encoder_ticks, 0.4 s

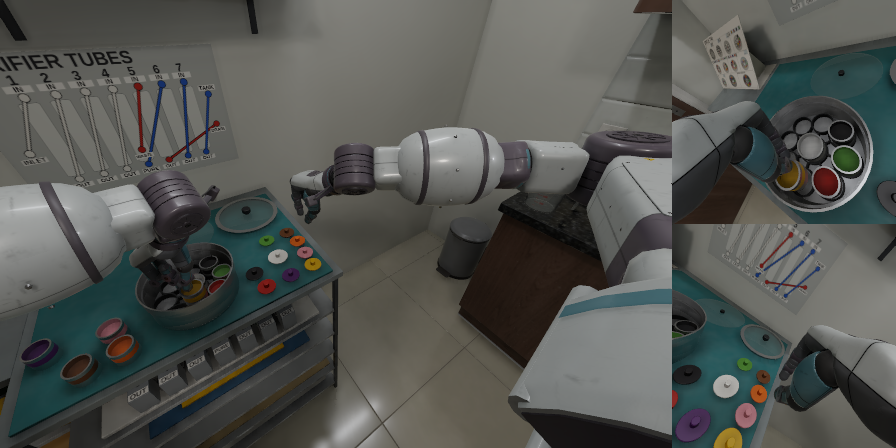R joints 99 78 -80 125 39 -56 63, 693 -359 1000, 24 0 -97, 97 -2 24, 3, tips 21 41 153, 24 75 155, 8 54 93. L joints 115 21 -97 103 63 -102 126, 701 -29 956, -8 -7 -99, -71 -69 11, 0, tips 21 -48 153, 25 -67 155, 9 -56 79. Torso joints 451. Base. Camera 196 -55 1420, 60 -50 -62, -64 -77 0
3174,2937,1137,3467,2496,1415,2766,3,21,41,153,24,75,155,8,54,93,3361,2290,944,3226,2764,891,3476,0,21,-48,153,25,-67,155,9,-56,79,451,0,0,2048

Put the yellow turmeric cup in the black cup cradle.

3174,2936,1137,3466,2497,1415,2766,3,22,41,153,24,76,155,8,54,92,3345,2291,940,3226,2756,897,3479,0,23,-58,150,27,-57,152,9,-56,79,451,0,0,2048
